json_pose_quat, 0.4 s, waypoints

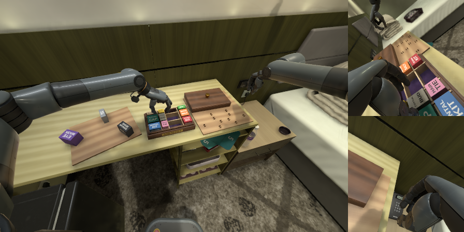R 730 -419 141, -1 1 -100, 100 0 -1, 13, tips 17 32 124, 25 62 125, 6 62 124, -13 40 66. L 602 76 100, -1 -2 -100, -28 96 -2, 47, tips 17 -14 124, 26 -78 125, 6 -78 125, -13 -42 59. Base. Camera 131 1 561, 69 1 -73, 2 -100 0
{"right": {"position": [0.730, -0.419, 0.141], "rotation": [0.007, -0.707, -0.708, 0.000], "gripper": 0.013, "thumb": [0.017, 0.032, 0.124], "index": [0.025, 0.062, 0.125], "middle": [0.006, 0.062, 0.124], "ring": [-0.013, 0.040, 0.066]}, "left": {"position": [0.602, 0.076, 0.100], "rotation": [0.006, 0.141, -0.990, 0.009], "gripper": 0.047, "thumb": [0.017, -0.014, 0.124], "index": [0.026, -0.078, 0.125], "middle": [0.006, -0.078, 0.125], "ring": [-0.013, -0.042, 0.059]}, "base": [0.000, 0.000, 0.000]}

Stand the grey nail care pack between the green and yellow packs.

{"right": {"ring": [-0.013, 0.040, 0.067]}, "left": {"position": [0.609, 0.213, 0.122], "rotation": [0.003, 0.198, -0.980, 0.007], "gripper": 0.063, "thumb": [0.017, -0.007, 0.124], "index": [0.027, -0.086, 0.125], "middle": [0.006, -0.086, 0.125], "ring": [-0.013, -0.041, 0.066]}}
